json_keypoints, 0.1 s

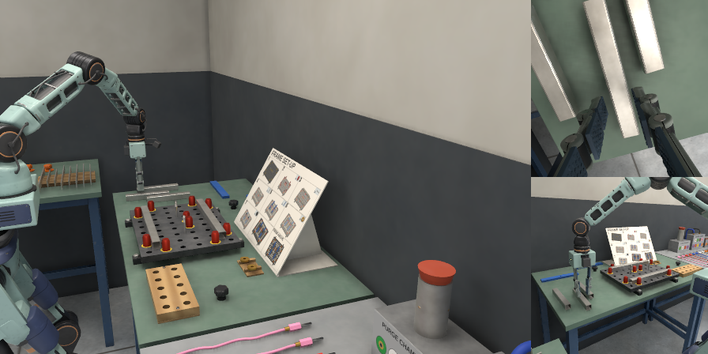R 455 409 865, 0 0 -100, -10 -100 0, 33. Base. Camera 215 -1489 1454, 37 88 -29, 92 -39 -1
{"arm": {"points": [455.2, 409.5, 984.6, 457.8, 435.5, 864.5, 452.6, 383.1, 864.6]}, "base": [0.0, 0.0, 0.000]}

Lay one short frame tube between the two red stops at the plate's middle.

{"arm": {"points": [455.8, 408.9, 980.9, 458.4, 435.1, 860.9, 453.1, 382.7, 861.0]}}
